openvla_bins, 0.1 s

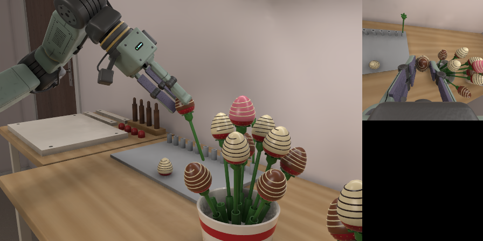R -8 -45 685, 70 67 24, 43 -13 -90, 31. Base. Camera 358, -1 -97 -24

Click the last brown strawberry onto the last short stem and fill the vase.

127 133 115 127 128 126 57 128 128 128
